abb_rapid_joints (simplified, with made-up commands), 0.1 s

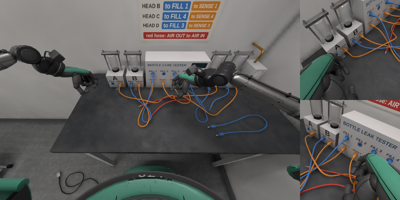R joints 48 62 -52 122 61 -55 50, 461 -121 976, -9 38 -92, 98 21 0, 14, tips 17 27 106, 17 67 108, 6 43 74, -10 40 66, -21 39 60. L joints 99 81 -99 111 101 -56 14, 443 269 1004, -27 -24 -93, -92 34 18, 14, tips 17 -27 106, 17 -67 107, 7 -44 74, -10 -40 66, -21 -39 60. Torso joints 301. Base. Head 0 47. Camera 109 0 1351, 63 0 -78, 0 -100 0
T_ROB_R: MoveAbsJ [48.2,62.2,-52.1,121.6,61.3,-55.1,49.7], v10, fine, tool0;
T_ROB_R: g_MoveTo 13.6;
T_ROB_R: Set_thumb [17.2,26.5,106.4];
T_ROB_R: Set_index [17.2,67.1,108.1];
T_ROB_R: Set_middle [6.4,43.2,73.9];
T_ROB_R: Set_ring [-9.6,39.8,65.6];
T_ROB_R: Set_little [-21.2,39.0,59.5];
T_ROB_L: MoveAbsJ [98.6,80.9,-98.7,111.2,100.9,-56.3,13.8], v10, fine, tool0;
T_ROB_L: g_MoveTo 13.6;
T_ROB_L: Set_thumb [17.2,-26.7,106.3];
T_ROB_L: Set_index [17.3,-67.0,107.4];
T_ROB_L: Set_middle [6.6,-43.6,74.4];
T_ROB_L: Set_ring [-9.5,-40.4,66.0];
T_ROB_L: Set_little [-20.9,-38.8,59.5];
Set_torso [300.7];
Set_base [0.0,0.0,0.0];
Set_head [0.1,47.0];

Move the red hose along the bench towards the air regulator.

T_ROB_R: MoveAbsJ [44.8,62.8,-53.3,119.6,62.5,-49.5,44.0], v200, fine, tool0;
T_ROB_R: g_MoveTo 14.1;
T_ROB_R: Set_thumb [16.4,26.6,106.3];
T_ROB_R: Set_index [17.0,67.0,108.0];
T_ROB_R: Set_middle [5.7,43.9,73.6];
T_ROB_R: Set_ring [-9.9,39.5,65.2];
T_ROB_R: Set_little [-21.4,39.4,59.3];
T_ROB_L: g_MoveTo 14.0;
T_ROB_L: Set_index [17.3,-67.2,107.4];
T_ROB_L: Set_middle [6.6,-43.6,74.5];
T_ROB_L: Set_ring [-9.6,-40.5,65.7];
T_ROB_L: Set_little [-21.5,-38.9,59.5];
Set_base [0.1,0.0,0.0];
